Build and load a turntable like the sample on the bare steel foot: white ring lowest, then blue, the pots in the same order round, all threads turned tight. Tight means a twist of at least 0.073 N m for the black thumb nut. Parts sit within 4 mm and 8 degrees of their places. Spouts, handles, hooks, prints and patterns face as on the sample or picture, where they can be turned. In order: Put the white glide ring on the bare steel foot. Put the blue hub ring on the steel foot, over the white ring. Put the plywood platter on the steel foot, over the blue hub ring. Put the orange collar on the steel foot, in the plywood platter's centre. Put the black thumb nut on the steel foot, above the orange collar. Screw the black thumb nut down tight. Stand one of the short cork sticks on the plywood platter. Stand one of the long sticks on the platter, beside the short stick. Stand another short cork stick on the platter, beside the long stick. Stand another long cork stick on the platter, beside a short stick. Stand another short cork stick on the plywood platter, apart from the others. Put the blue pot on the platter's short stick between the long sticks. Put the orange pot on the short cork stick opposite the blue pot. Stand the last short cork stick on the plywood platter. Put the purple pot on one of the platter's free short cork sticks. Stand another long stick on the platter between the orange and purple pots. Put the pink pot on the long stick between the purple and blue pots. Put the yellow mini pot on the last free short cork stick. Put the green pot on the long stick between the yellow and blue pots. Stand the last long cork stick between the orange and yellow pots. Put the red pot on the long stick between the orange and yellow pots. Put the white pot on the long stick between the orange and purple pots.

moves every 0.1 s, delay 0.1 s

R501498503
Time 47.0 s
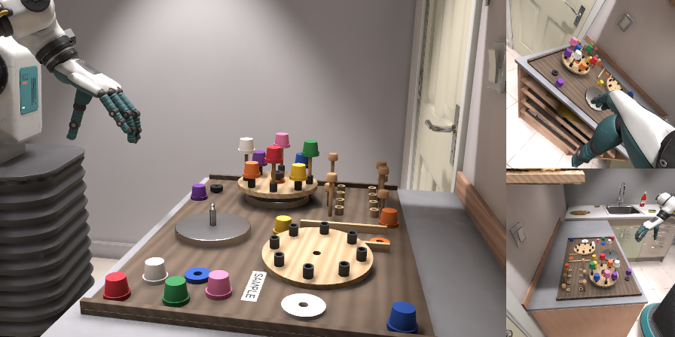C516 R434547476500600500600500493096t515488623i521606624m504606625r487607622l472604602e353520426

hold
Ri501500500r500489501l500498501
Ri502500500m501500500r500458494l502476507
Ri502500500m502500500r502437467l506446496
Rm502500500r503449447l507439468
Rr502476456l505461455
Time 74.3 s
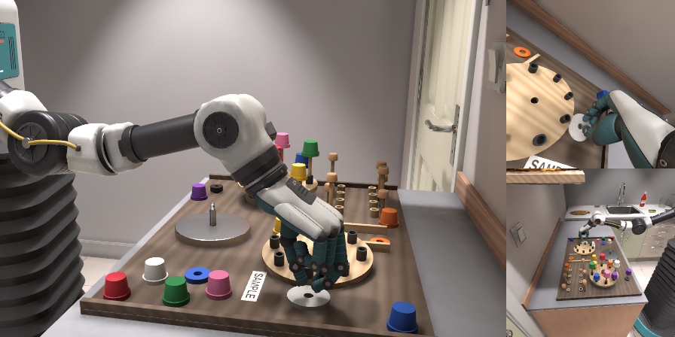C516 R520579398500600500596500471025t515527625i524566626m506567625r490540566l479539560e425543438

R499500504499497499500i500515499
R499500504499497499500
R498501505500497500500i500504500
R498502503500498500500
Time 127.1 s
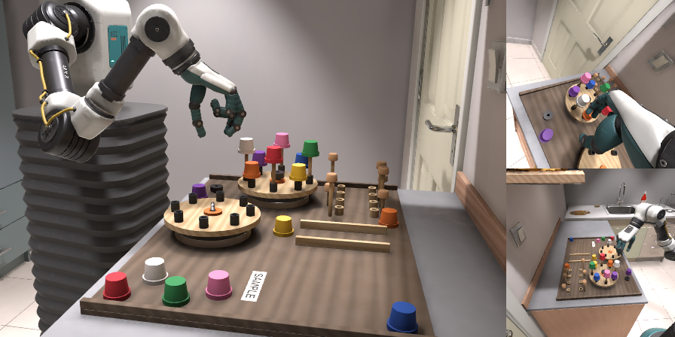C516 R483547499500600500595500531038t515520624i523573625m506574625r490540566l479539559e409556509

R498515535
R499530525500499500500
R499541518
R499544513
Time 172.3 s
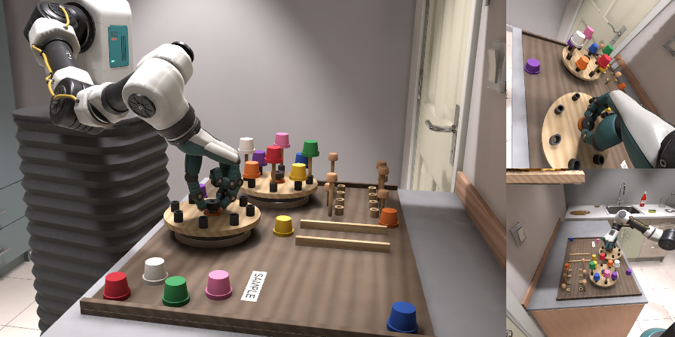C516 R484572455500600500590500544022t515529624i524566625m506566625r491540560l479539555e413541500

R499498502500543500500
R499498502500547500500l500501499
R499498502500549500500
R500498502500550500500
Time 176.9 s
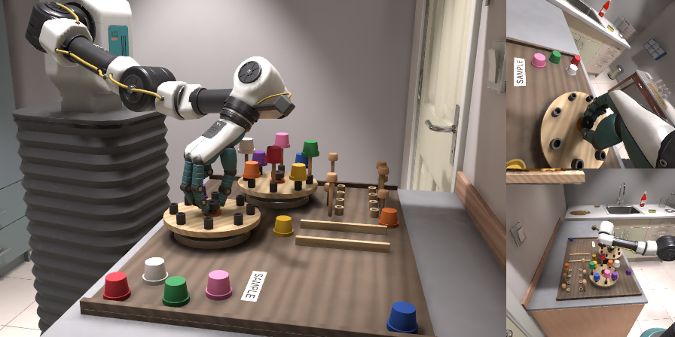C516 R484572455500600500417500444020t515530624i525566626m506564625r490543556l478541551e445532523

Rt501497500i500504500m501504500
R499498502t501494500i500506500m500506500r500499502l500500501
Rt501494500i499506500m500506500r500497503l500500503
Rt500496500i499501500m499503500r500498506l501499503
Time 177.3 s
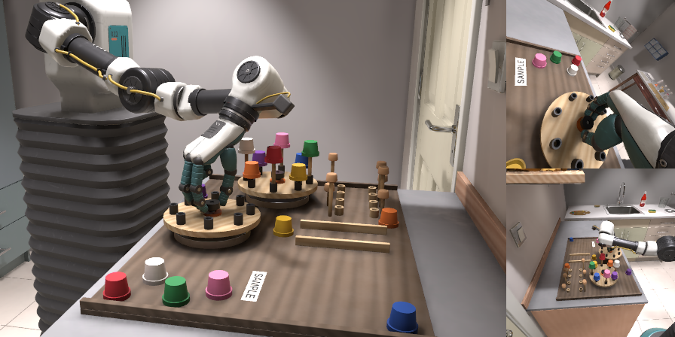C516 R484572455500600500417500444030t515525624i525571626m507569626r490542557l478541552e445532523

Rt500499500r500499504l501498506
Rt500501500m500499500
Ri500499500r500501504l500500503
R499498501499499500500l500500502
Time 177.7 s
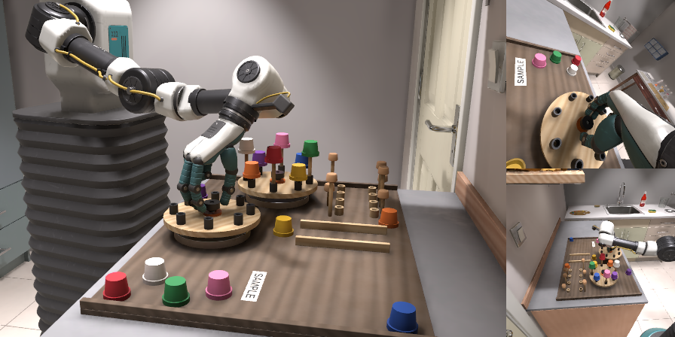C516 R484572455500600500417500444033t515523624i524571626m506570625r490540562l478539558e445532523

R499498500499493501500r500500502
R499498500500485501500r500500502
R499498500500475500500r500499501
R499498500500466499500
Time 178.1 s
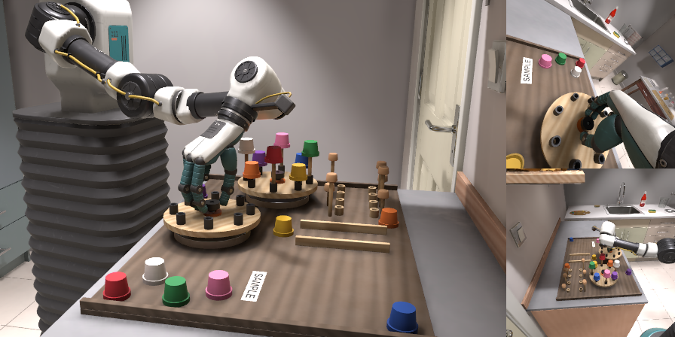C516 R484572454499600500427500432032t515524624i524570626m506570625r490541565l478539559e441540524

R499498501500458499500
R499498502499454500500
R499498502499452500500
R500498501500451500500
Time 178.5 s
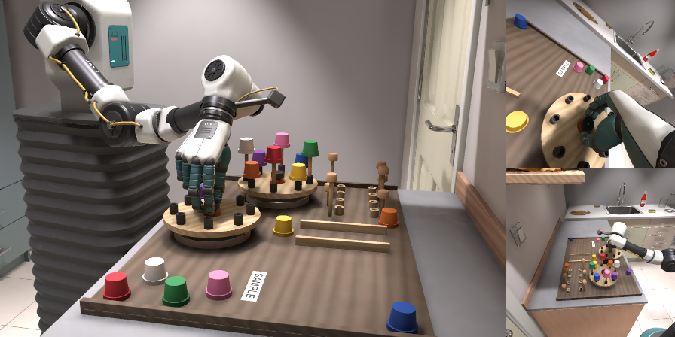C516 R484572454500600500483500402032t515524624i524570626m506570625r490540566l478539559e427556524

R499498501500450500500
R499498501500451500500
R500498501500450500500
R500497501501451499500
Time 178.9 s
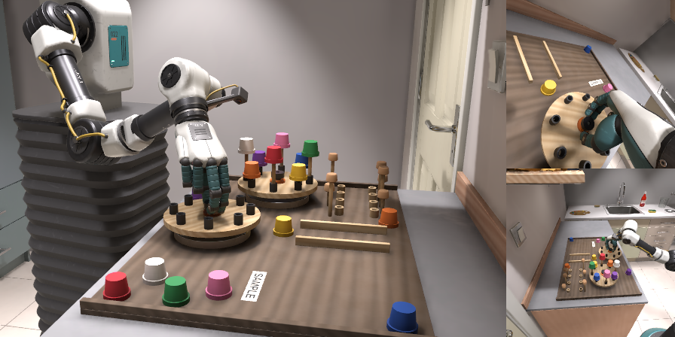C516 R484572454500600499555500416032t515524624i524570626m507570625r490540566l478539559e411560515

R499497502501451499500
R499498501501450499500
R500498501501452500500
R500497500501454499500t500503500i500495500m500496500
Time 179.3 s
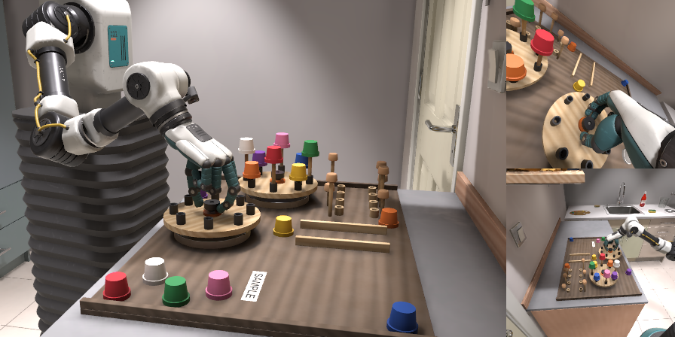C516 R484572454500600500597500476032t515524624i524570626m507570625r490540566l478539559e403552503

R500497501501458499500t500504500i500494500m500495500
R499497501500464499500t500504500m500495500
R499497502500473499500t500501500i499499500m500499500
R499497501500484500500t500503499i499497499m500498499
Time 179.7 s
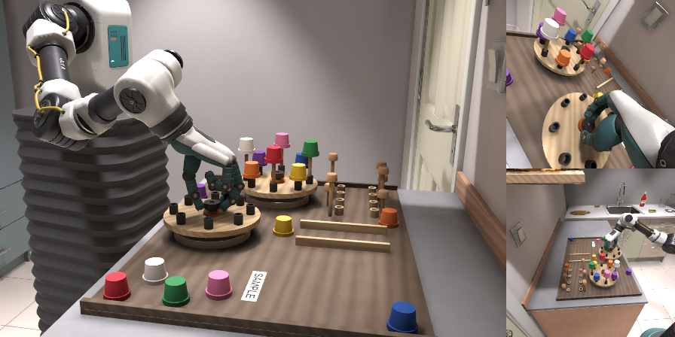C516 R484572454501600500594499534024t516526624i524565626m506566626r490540566l478539559e411542500

R499497501500496500500t499505499r500500497l501500498
R499498502500506500500t499506499i500496499m500497499
R499498501500519500500t498505499r500500497l501500497
R499498501500530500500r500500497
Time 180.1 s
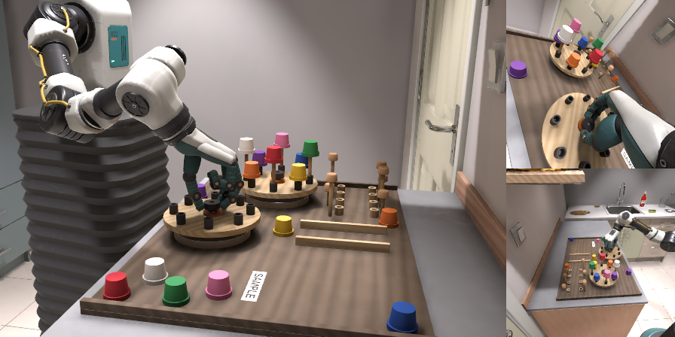C516 R484572454500600501594499535023t516527624i524565625m506565625r490540563l479539557e409544500

R499498501499539500500l500500498
R499498501499545500500t502505499r500501498l500501498
R500498502500548500500
R500498502500550500500t506505500i499499500m499496499r500501499l500501498
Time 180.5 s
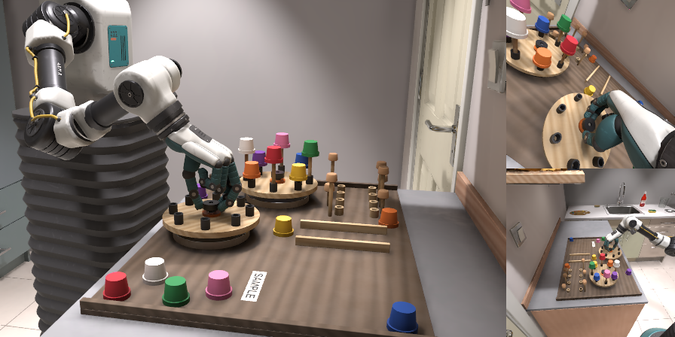C516 R484572454500600500597500475022t511528624i524563625m507566625r490540560l479540555e402554505

R500498502500551500500
R500498502500552500500t508505499m499495498r500501499
R500498502500552501500
R500498502500551501500t507504499m500496498
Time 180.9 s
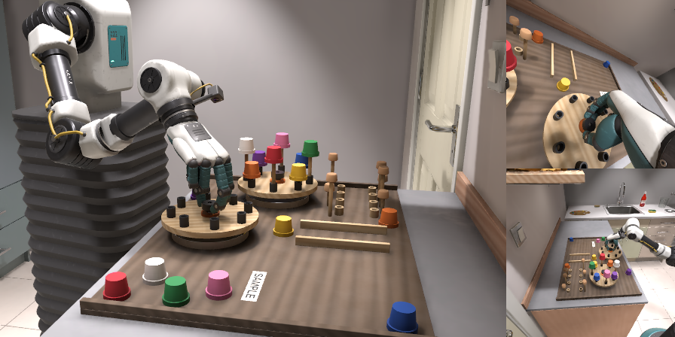C516 R484572454501600500553499415022t512528624i524563625m506566625r490541559l478541553e415560518

R500498502500548501500m500496499l500500501
R500498502500541501500t506505499
R500498502500531501500
R499498502500521501500l501500500
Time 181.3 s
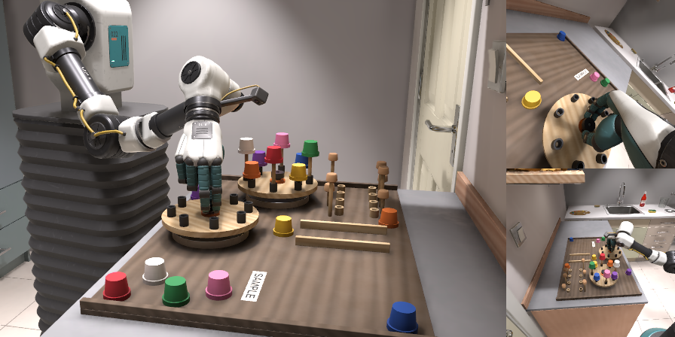C516 R484572454501600500490500401022t513527624i524563625m506566625r490542559l478541554e429555525

R499498502500511501500
hold
hold
R499498501500503500500t506509498i499497499m500495498
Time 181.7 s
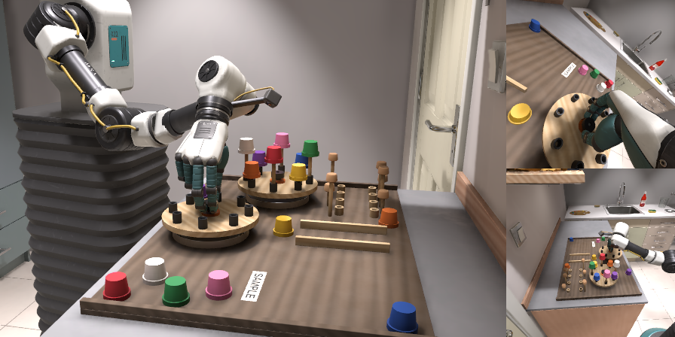C516 R484572454500600499476499403022t513527624i524563625m506566625r490542559l479541554e431553525

R500498501500507500500t507520494i499492497m499490495
R500498502500511500500t509531488i498486495m499484493
R499497502500514500500t509535485i498484494m499482492r499501498l500500498
R499497501500515500500i497483494
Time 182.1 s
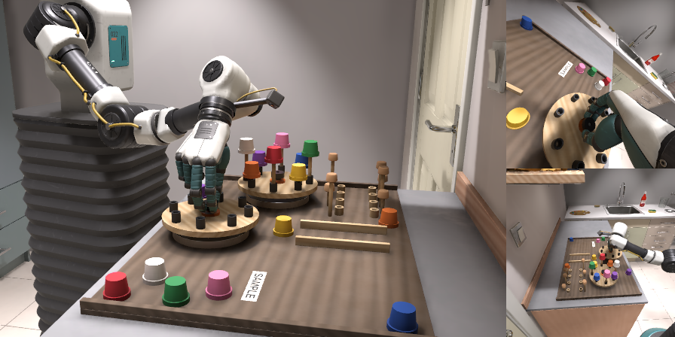C516 R484572454500600500465500406019t513529623i524562625m506565625r490542559l479541554e434551525

R499497501500515500500r499501498
R499497501500512500500r500501498l500501499
R499497502500510500500t509534485
hold
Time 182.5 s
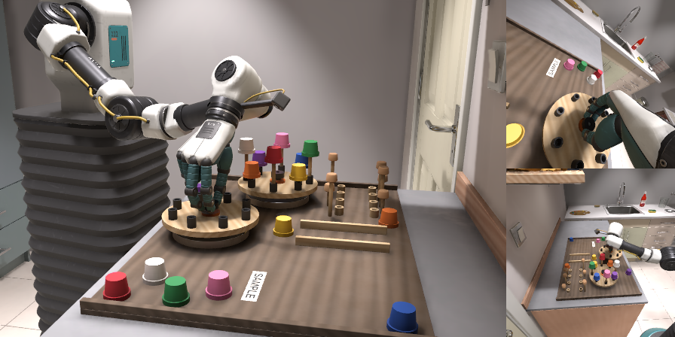C516 R484572454500600500447500415019t514530624i524562625m506564625r490543557l478541552e438546525

hold
hold
hold
R499497501500507500500
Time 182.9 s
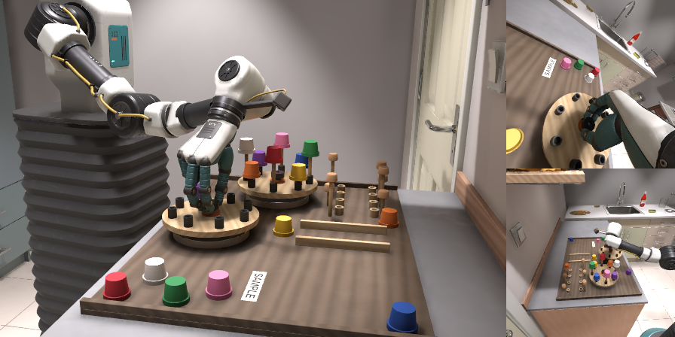C516 R484572454500600500445500417019t515529624i524562625m506564625r490543556l478542551e438546525

R499497501500514500500
R500498501500515500500
R500498502500512500500
R499497502500507500500
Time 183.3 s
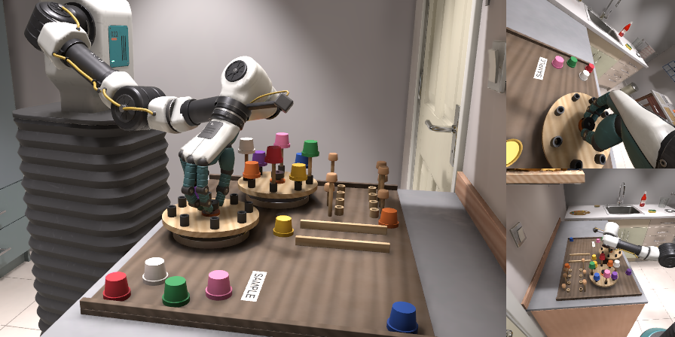C516 R484572454500600500431500428019t516529624i524562625m506564625r490543556l478542551e442539524

hold
hold
hold
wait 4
R498497501500506500500
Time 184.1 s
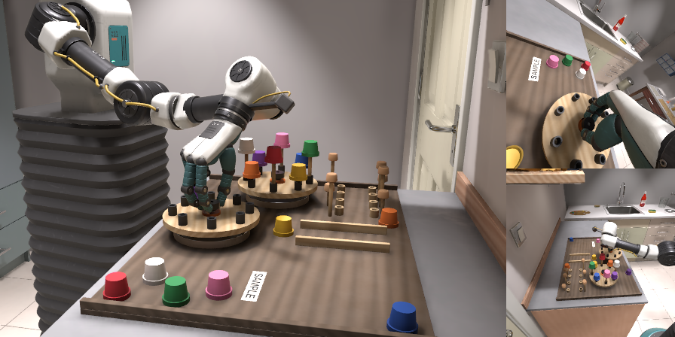C516 R484572454500600500428500430019t516529624i524562625m506564625r490543556l478542551e442539524

R498497501500512500500
R499497502500513500500
R500497502499511500500
R499497502500507500500t505534485i497482493
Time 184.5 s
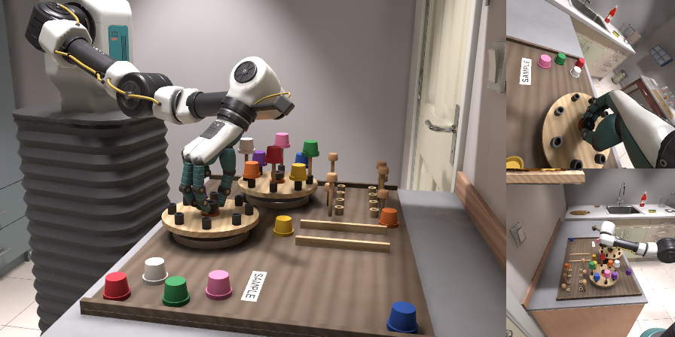C516 R484572454500600500419499442019t516529624i524562625m506564625r490543556l478542551e445532523

R499497503500503500500
hold
hold
hold
